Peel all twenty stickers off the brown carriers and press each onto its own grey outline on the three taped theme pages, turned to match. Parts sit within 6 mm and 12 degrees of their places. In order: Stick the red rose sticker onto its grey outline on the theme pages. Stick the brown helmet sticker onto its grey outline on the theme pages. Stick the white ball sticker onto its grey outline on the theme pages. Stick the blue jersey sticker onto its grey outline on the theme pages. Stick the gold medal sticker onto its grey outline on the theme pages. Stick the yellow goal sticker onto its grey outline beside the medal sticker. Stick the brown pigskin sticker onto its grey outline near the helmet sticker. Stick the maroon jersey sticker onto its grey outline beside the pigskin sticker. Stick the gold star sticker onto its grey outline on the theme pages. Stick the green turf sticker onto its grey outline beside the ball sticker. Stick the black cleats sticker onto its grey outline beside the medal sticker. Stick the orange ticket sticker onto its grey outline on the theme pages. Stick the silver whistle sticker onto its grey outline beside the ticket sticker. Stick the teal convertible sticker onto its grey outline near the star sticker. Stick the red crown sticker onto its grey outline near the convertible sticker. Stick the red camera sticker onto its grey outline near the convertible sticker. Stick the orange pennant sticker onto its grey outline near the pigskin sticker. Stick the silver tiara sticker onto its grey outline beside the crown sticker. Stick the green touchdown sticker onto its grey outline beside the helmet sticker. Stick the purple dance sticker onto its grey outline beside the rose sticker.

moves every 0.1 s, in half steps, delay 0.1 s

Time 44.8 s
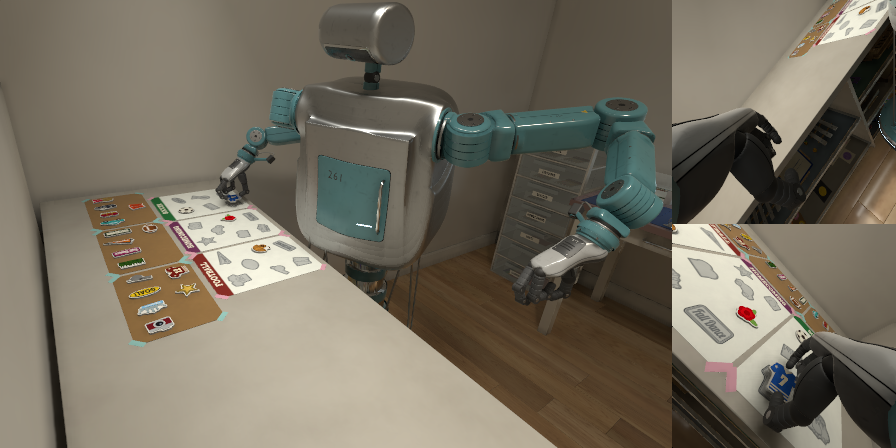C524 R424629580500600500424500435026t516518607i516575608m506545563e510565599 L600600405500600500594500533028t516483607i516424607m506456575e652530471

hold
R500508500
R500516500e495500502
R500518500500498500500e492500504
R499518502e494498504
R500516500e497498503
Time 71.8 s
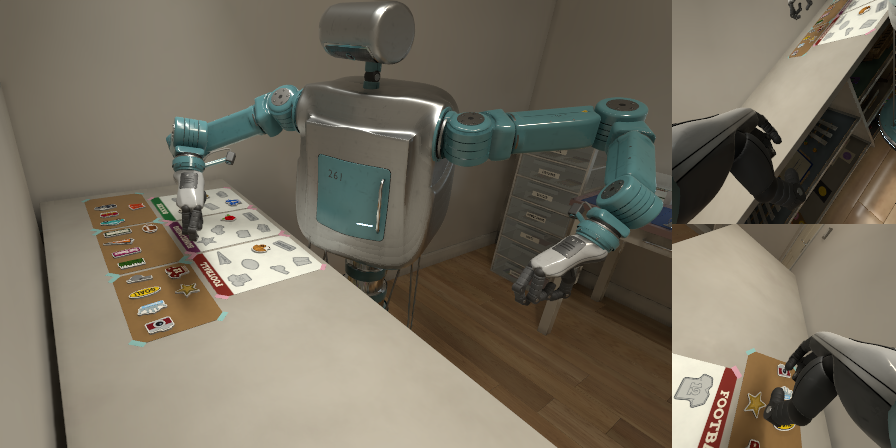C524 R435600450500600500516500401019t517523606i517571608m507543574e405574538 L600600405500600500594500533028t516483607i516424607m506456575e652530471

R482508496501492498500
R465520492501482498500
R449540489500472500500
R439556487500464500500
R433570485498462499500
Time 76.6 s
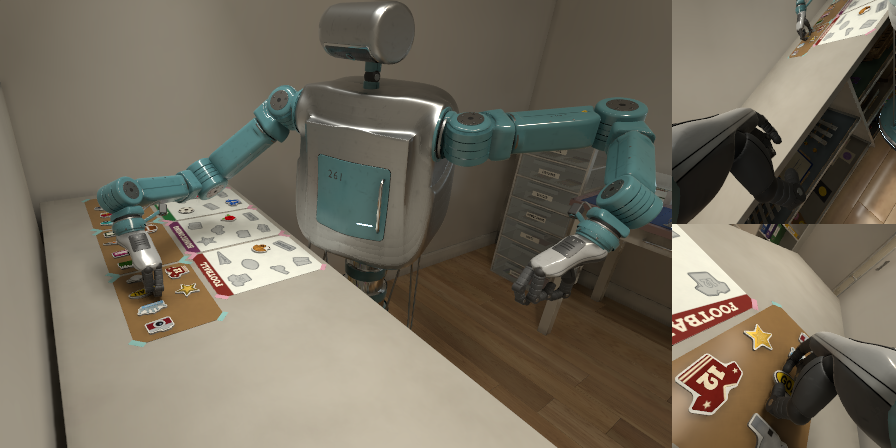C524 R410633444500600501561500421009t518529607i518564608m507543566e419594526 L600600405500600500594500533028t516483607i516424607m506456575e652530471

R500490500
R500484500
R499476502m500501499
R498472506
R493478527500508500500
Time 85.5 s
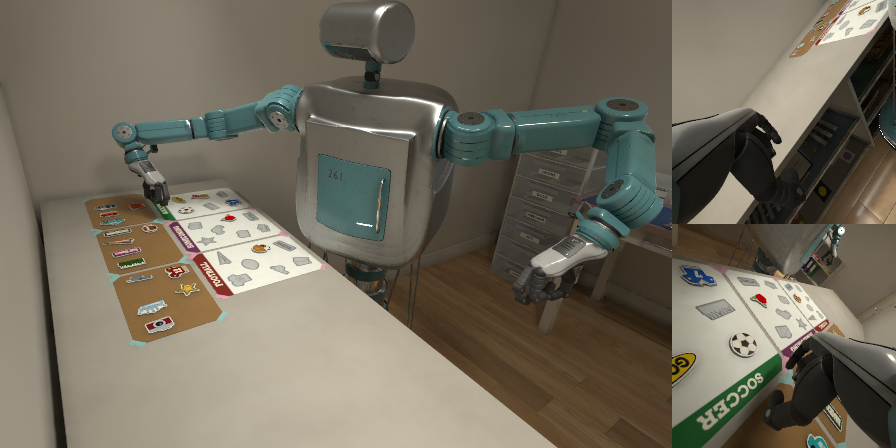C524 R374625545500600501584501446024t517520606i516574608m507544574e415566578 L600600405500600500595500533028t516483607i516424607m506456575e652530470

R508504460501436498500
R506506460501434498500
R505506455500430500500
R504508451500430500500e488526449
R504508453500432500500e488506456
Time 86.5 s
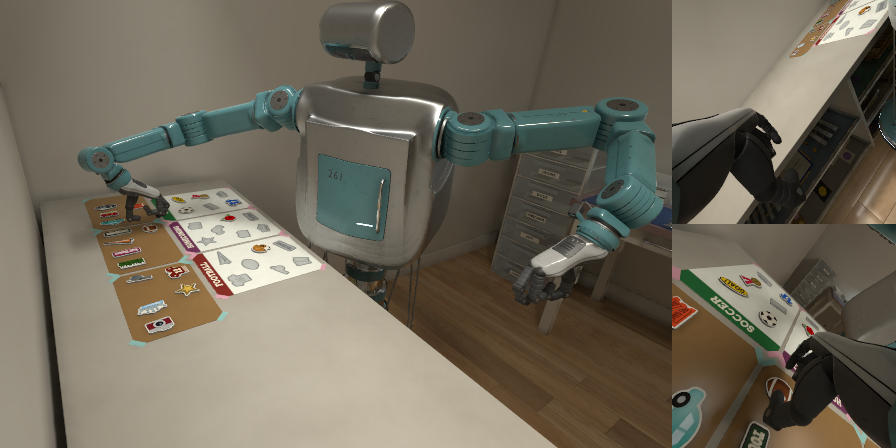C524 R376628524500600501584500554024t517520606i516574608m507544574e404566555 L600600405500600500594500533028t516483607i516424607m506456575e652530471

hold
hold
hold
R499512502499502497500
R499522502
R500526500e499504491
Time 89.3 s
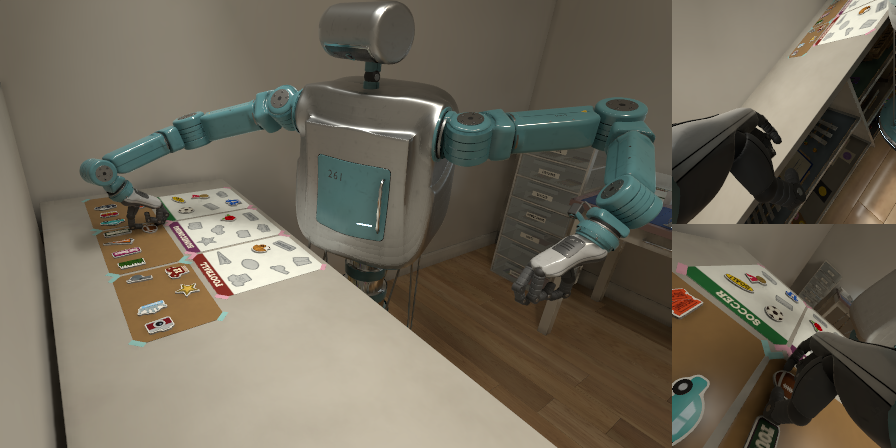C524 R376634523493599510583500556015t518525606i518567607m507544565e404567551 L600600405500600500594500533028t516483607i516424607m506456575e652530471

R501498496534500524500t501508498i501493499e494498468
R501500496534500523500t500503501i500498502m500501498e496504463
R503502497534500523500e495498460
R503500497533500522500t500501500i500499500e494494458
R501498498521500514500t500505498i500495499
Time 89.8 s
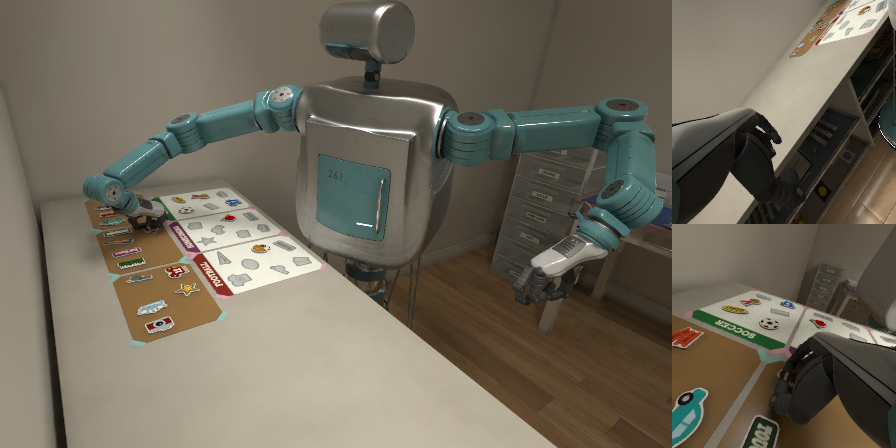C524 R376633523473587541583500556003t517534605i519558606m507545563e402566542 L600600405500600500594500533028t516483607i516424607m506456575e652530471

R500496500t501506498i501493498
R499496502t501507497i501492497
R500496500t501503499i501495498e496490499
Ri501496498e497488497
R500498500t500502499i500497498
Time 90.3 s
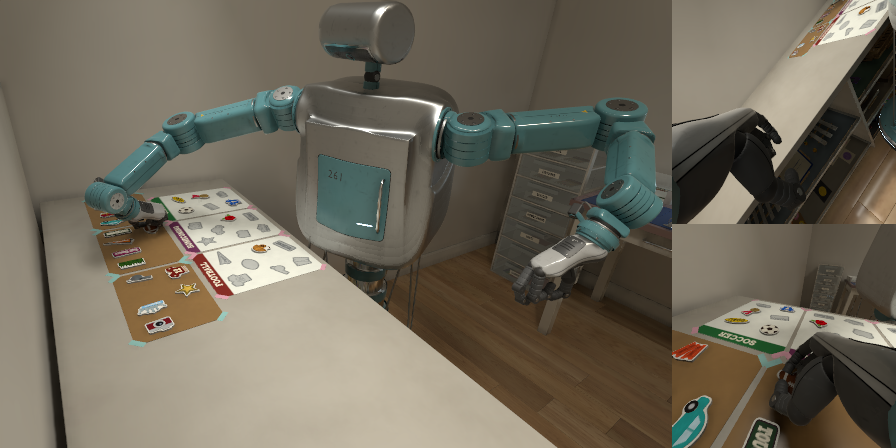C524 R376632524467581548583500556002t518534605i518558607m507545562e402565539 L600600405500600500594500533028t516483607i516424607m506456575e652530471

Ri500497499
R500498500t500501499e497492497
R500496500m500500501
R500492500
R500490500t500501500i501497498
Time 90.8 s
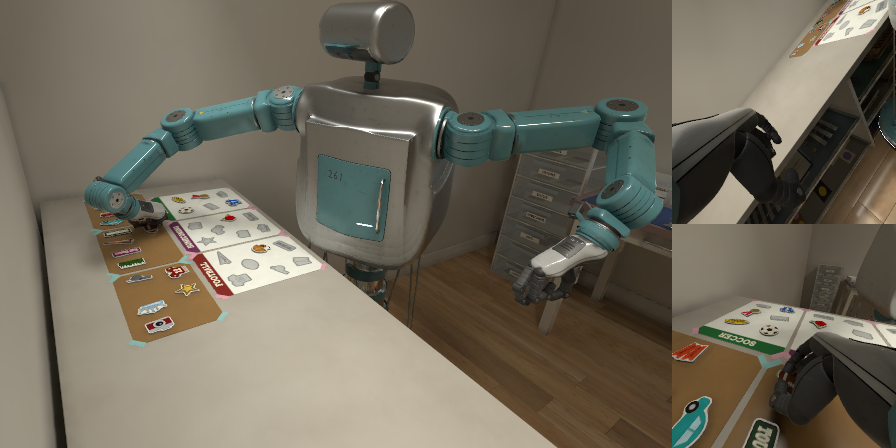C524 R376631523468581548583500556002t518534606i518559608m507545563e401563538 L600600405500600500594500533028t516483607i516424607m506456575e652530471

R500488500m500500501
R500484500m500500502e497484503
R504480499e495480502
R523480489e496480501
R546484478e495480496
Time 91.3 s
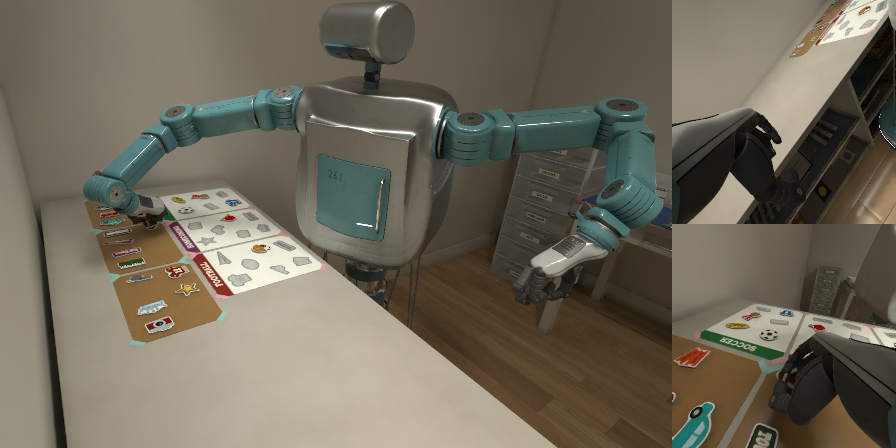C524 R376627523467581548583500556003t518533607i519558607m507545565e400560539 L600600405500600500594500533028t516483607i516424607m506456575e652530471

R569484465500498500500m500500499e495476490
R587484456500496500500t500503498i500497498e495476477
R597486451t500504498i500496498e497476467
R599490452501498498500i501495498m500500499e498484457
R597494451t501506497i501494497m500500499e502496452
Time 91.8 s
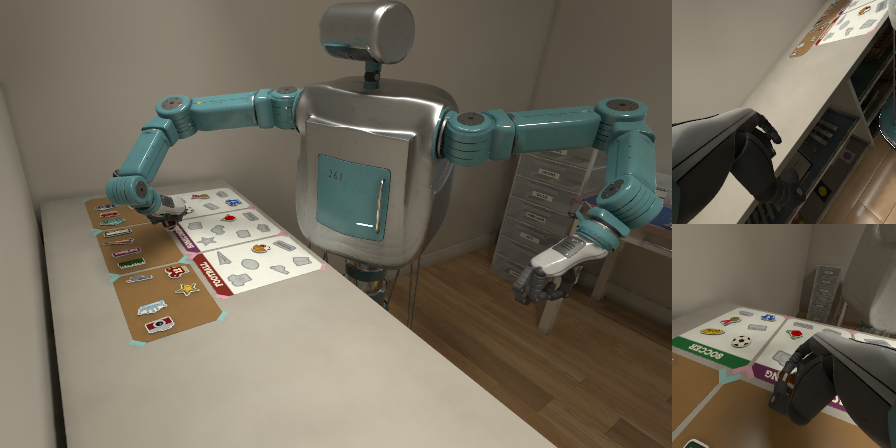C524 R395623514466581547582501558003t518533606i518558607m507545564e399554535 L600600405500600500594500533028t516483607i516424607m506456575e652530471

R597496451500498500500t501507497i501493497e505506449
R597498451500498500500t501508496i501493496m500500499e509512444
R597502451501498498500t501508496i501492496e513516439
R597504451501498498500t501508497i501493497e517518432
R597506451
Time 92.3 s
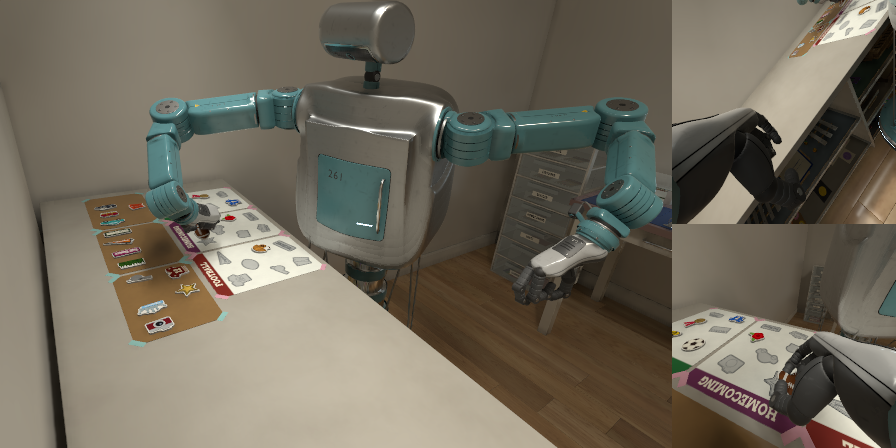C524 R421622501464581547580500560002t518534606i519557607m507545563e401555521 L600600405500600500594500533028t516483607i516424607m506456575e652530471

R599508452499498497500t501507497
R595510453t501506497i501494497
R581512461500498500500t501505498
R564512467500498500500i501495498e534514446
R543510479t501503499i501496499
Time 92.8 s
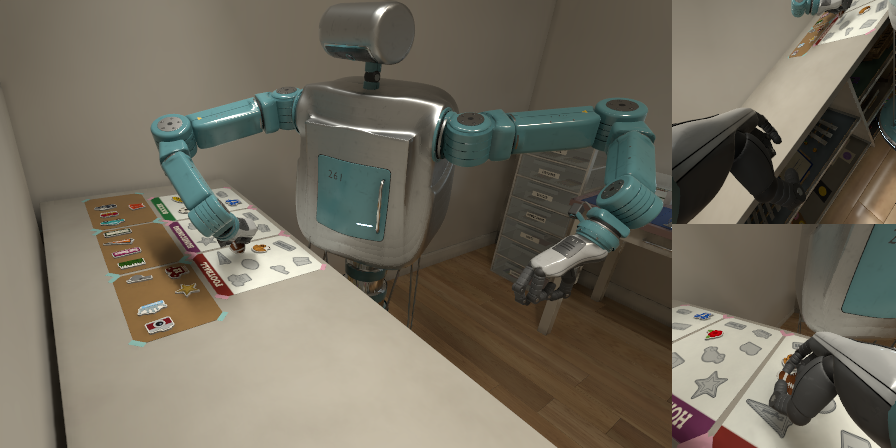C524 R447624488464581546579500562002t518534606i519557607m507545563e409562501 L600600405500600500594500533028t516483607i516424607m506456575e652530471

R526508486t500501499i500498499m500500501
R513506494t500501500i500498499m500500502
Rm500499503
Rm500499503
Rt500502499m500499503
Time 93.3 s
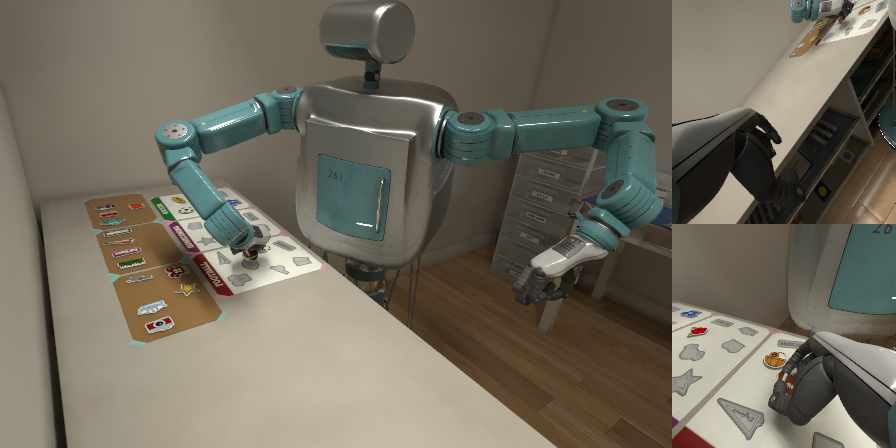C524 R454626485464581546578500562003t518533607i518558608m507545565e413563496 L600600405500600500595500533028t516483607i516424607m506456575e652530470

hold
hold
R500512500
R500524500
R500528500
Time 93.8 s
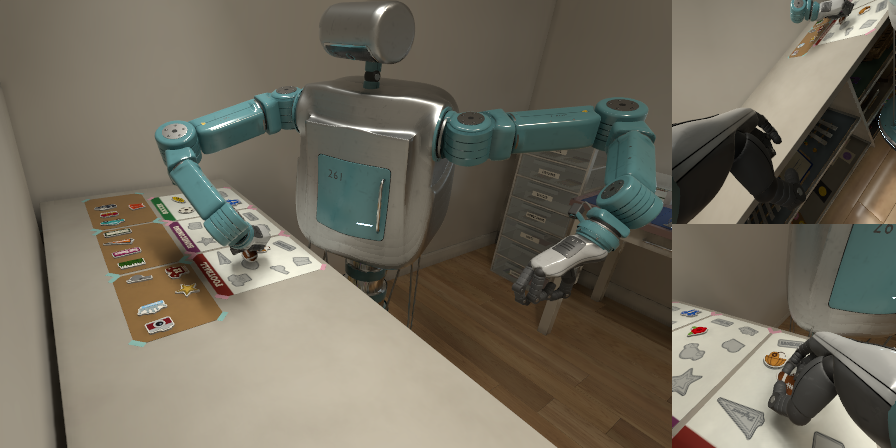C524 R454627485464581546578500562003t518533607i518558608m507544567e413564496 L600600405500600500594500533028t516483607i516424607m506456575e652530470

R500526500
R500520500
R500516500
hold
Rt500503499i501496498m500500499
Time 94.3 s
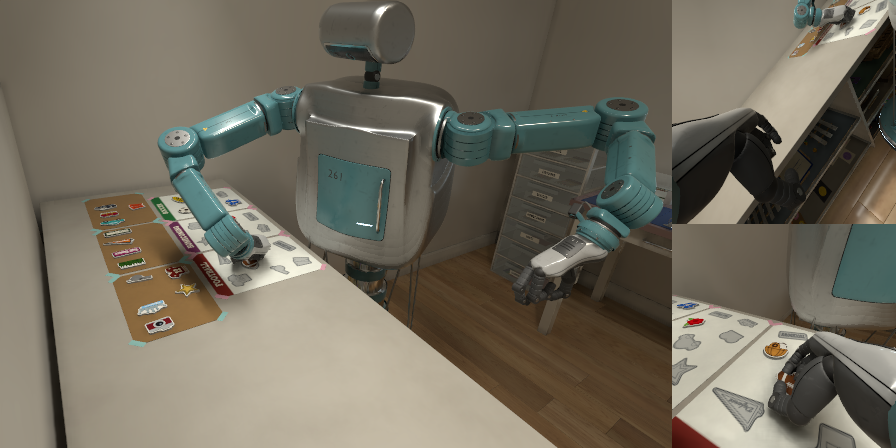C524 R453633485464581546578500562003t519533607i518558608m507544567e415567496 L600600405500600500594500533028t516483607i516424607m506456575e652530470

Rt499504499i501495498m500501498
Rt499505498i501494497
Rt500504499i501496498
Rt500501500i500499500m500499500
Rt500499500i500501500m500499501
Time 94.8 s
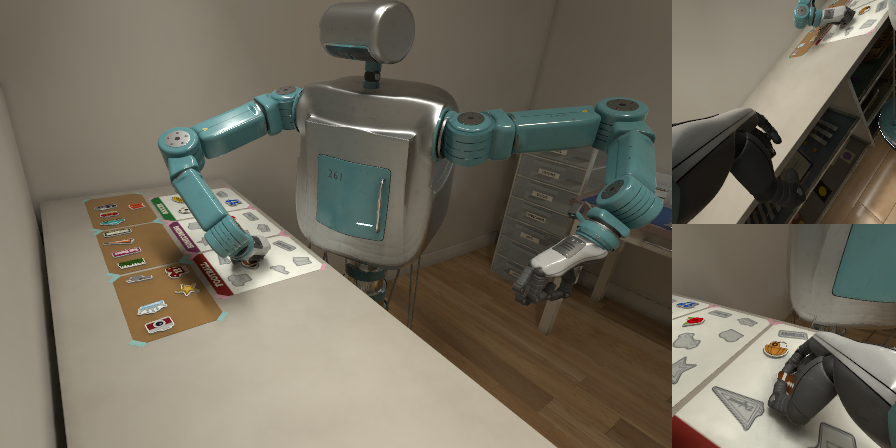C524 R453633485464581546578500562002t519533606i519557608m507545566e415567496 L600600405500600500594500533028t516483607i516424607m506456575e652530470

Rt500498500i500502500
Rt500497500i500502500m500500501
Rt500497500i500503500
Rt499494502i499507500m500500502
Rt498489500i498514499m500500504
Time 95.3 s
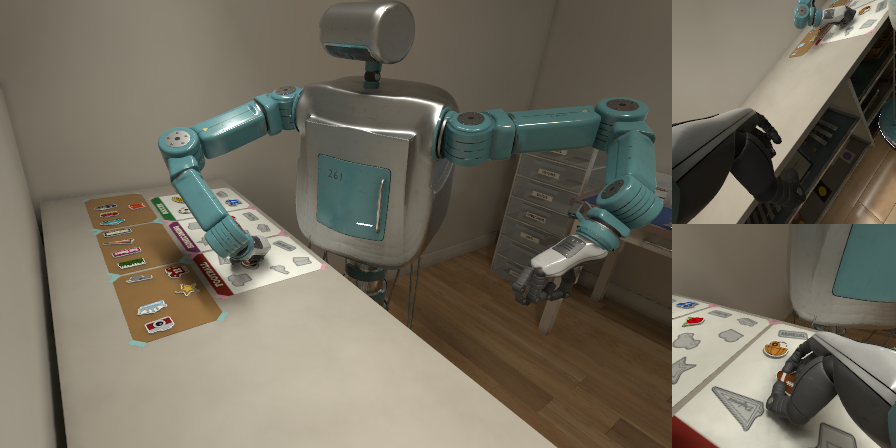C524 R454633485464581546578500562007t519530606i518561608m507544567e415567496 L600600405500600500595500533028t516483607i516424607m506456575e652530470

Rt497488501i498515499m500500505
Rt497490500i498510499m500500505
Rt499499500i500501500
Rt499502499i500498500m499500502
Rt500509498i501493499m500500499
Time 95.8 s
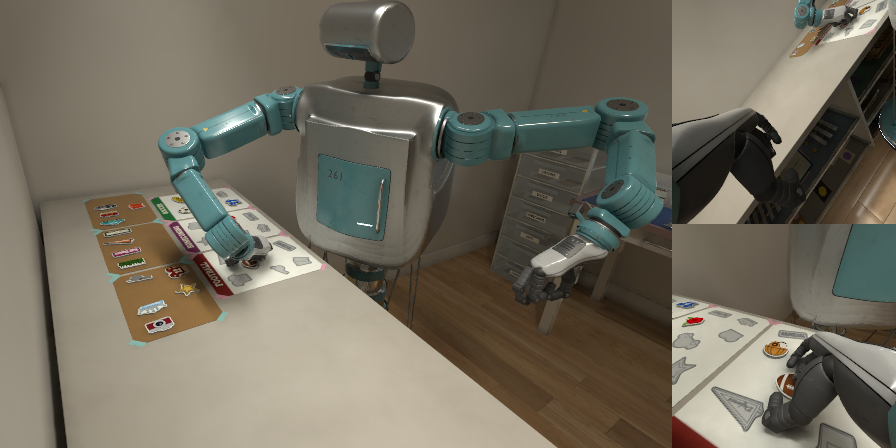C524 R454633485464581546578500562027t517517607i516576607m507543573e415567496 L600600405500600500594500533028t516483607i516424607m506456575e652530470

Rt501513496i502489496m500500497
Rt501514496i502488495
Rt500496501i499503502m500500502
Rt499491503i498508504
Rt499491503
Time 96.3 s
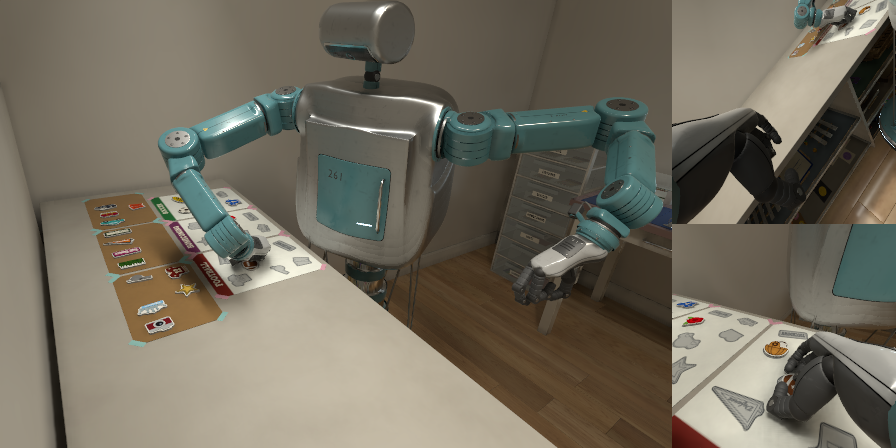C524 R453633485464581546578500562009t517530604i518565604m506543571e415567496 L600600405500600500594500533028t516483607i516424607m506456575e652530470

Ri500503501
R500492500t500499500
R500486500
R500482500
R501480498498500499500
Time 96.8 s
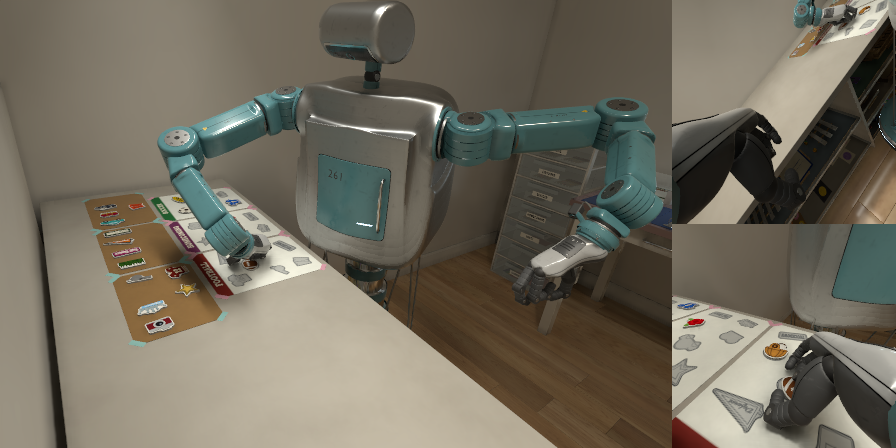C524 R454632485464581546578500562022t517521607i517573608m506543574e414567496 L600600405500600500594500533028t516483607i516424607m506456575e652530470

R502482494490500492500
R505488491482500485500
R511490487474500478500
R515490482466500471500e474484538
R515494480462500470500
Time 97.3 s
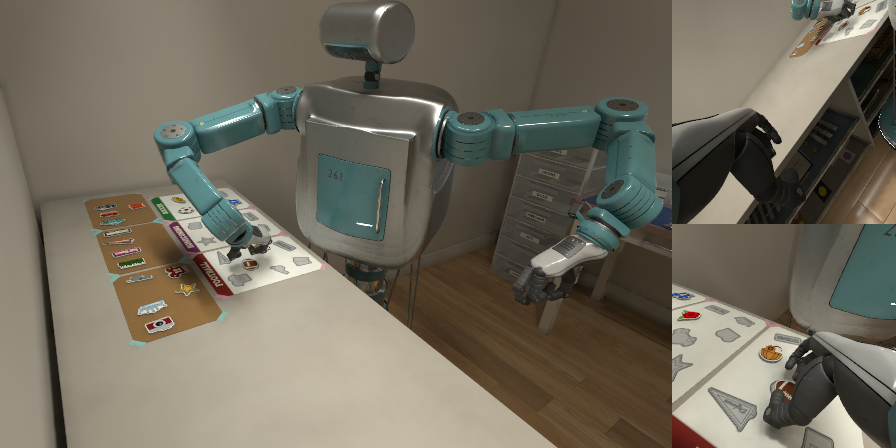C524 R455628483472589535578500562022t517521606i517573608m506543574e411564500 L600600405500600500594500533028t516483607i516424607m506456575e652530470

R515498482462500470500
R514500484467500474500
R511502487476500479500
R507502492484500486500
R504504495489500490500
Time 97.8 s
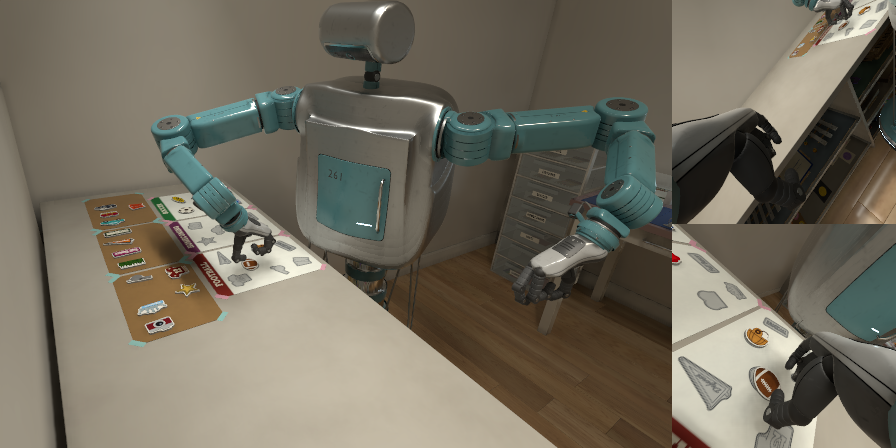C524 R460628477496600505578500562022t517521606i517573608m506543574e405563511 L600600405500600500595500533028t516483607i516424607m506456575e652530470

hold
hold
hold
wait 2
R499500491t500505500i500495500
R497500484499500502500
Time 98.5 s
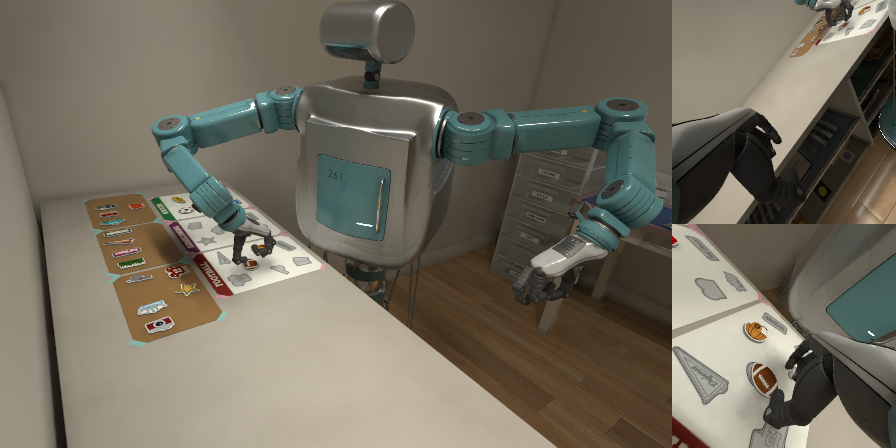C524 R461628476501600500578499562022t517521606i517573608m506543574e405564514 L600600405500600500594500533028t516483607i516424607m506456575e652530470

R498500489i500495500
R499504497i501495500
R500506500t501501500i501495500
R500506500t501502500i501495500
R500506500t500503500i500495500
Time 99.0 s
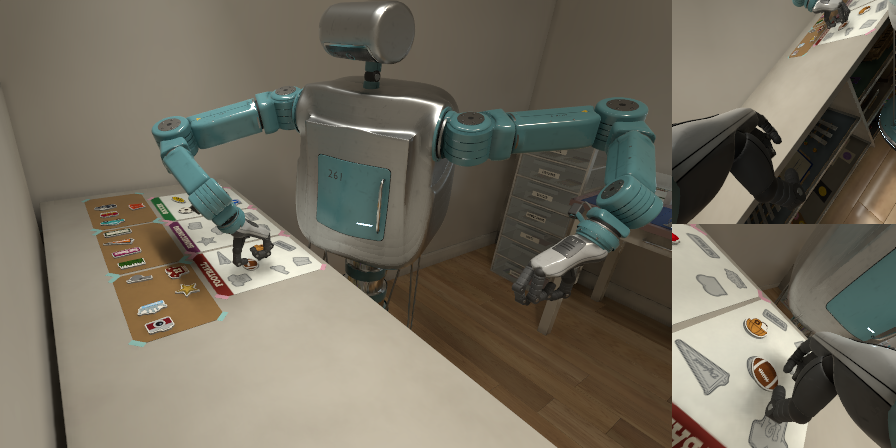C524 R460629474500600500578500562013t517526607i518565608m506543574e405564512 L600600405500600500594500533028t516483607i516424607m506456575e652530470

R500506500t500504500i500495500
R500506500t500504500i500495500
R500506500t501504500i501495500
R500506500t501503500i501495500
R500504500t500503500i501495500
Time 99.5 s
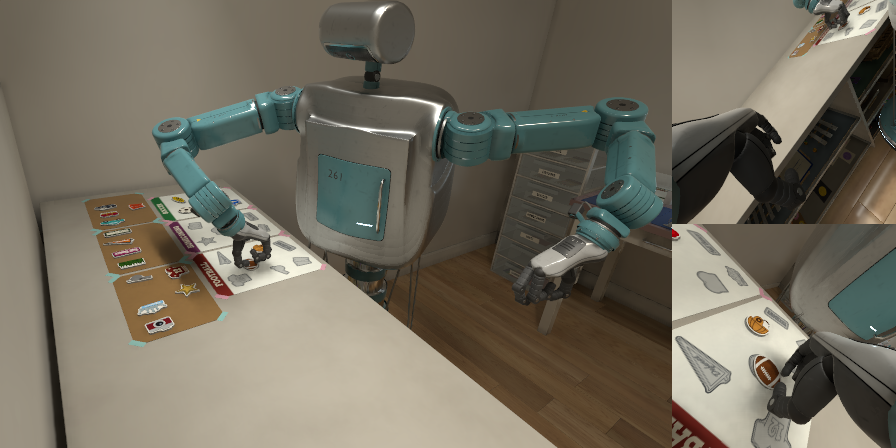C524 R460630474500600500578500562004t518531607i518558608m506543574e406565512 L600600405500600500594500533028t516483607i516424607m506456575e652530470

R500506500t500504500i501495500
R500508500
R500512500t500504499i500498499
R500514500t500504499
R500510500
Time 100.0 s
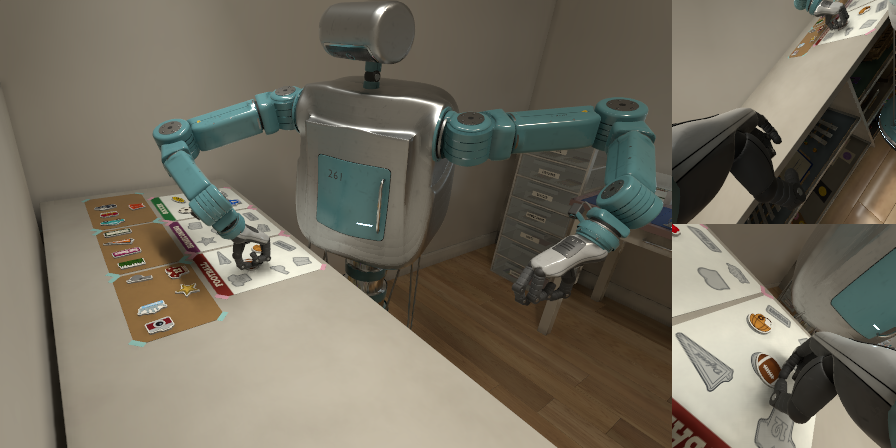C524 R460633474500600500578500562000t518536607i520551608m506543574e406566512 L600600405500600500594500533028t516483607i516424607m506456575e652530470

Rt500504500
R500498500
R499492502t500504500
R492492516t500501499
R488496530t501504498i501495498m500500498
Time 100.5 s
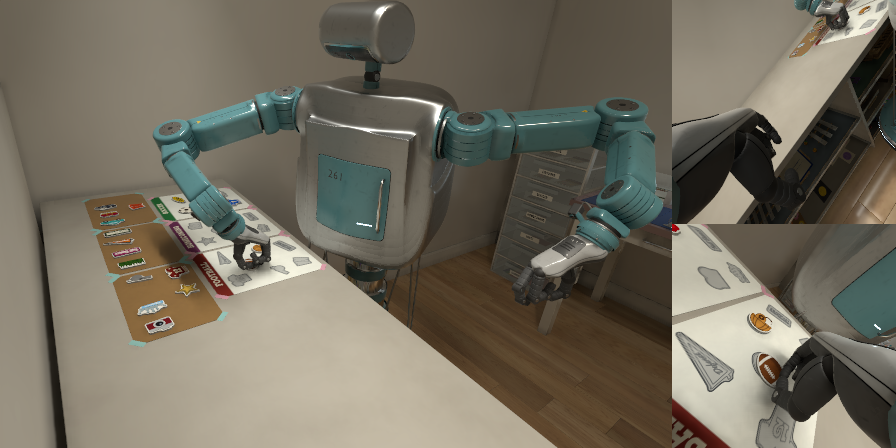C524 R460632474500600500578500562000t518540607i519552608m506544574e406566512 L600600405500600500595500533028t516483607i516424607m506456575e652530470

R491506525t501507496i501492496m500500497e492492518
R497514509t501508495i501492495m500500497
R500510500t501509495i502492495m500500497
R498506499m500500497
R498498499m500500497
